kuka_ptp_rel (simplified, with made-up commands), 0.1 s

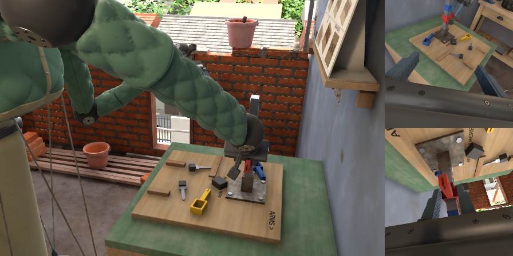R joints 98 12 -131 87 -21 24 102, 775 166 161, -10 66 -74, -99 -15 0, 32. L joints -16 18 47 128 -90 91 -52, 468 503 251, 62 -67 -41, -73 -68 -1, 110. Torso joints 838. Camera 970 -678 652, -36 83 -42, 92 40 1

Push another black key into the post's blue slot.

R: PTP_REL {A1 2.62, A2 -0.66, A3 -2.28, A4 3.60, A5 1.29, A6 -5.59, A7 4.10}
R: GRIP(34.5)
L: PTP_REL {A1 -0.01, A2 0.00, A3 0.05, A4 -0.05, A5 0.05, A6 0.02, A7 -0.05}
